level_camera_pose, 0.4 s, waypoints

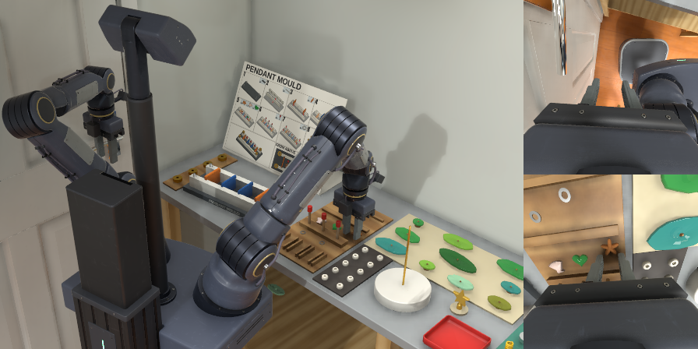R 246 1218 1700, 0 100 0, 67 0 -74, 27. L -422 1022 1784, 0 100 0, 78 0 -62, 41. Camera 1236, 0 52 85, 100 0 0
R562805675500600500567500426027 L395756696500600500578500438041

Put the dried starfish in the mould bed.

R562797675500600500570500428034 L394756696
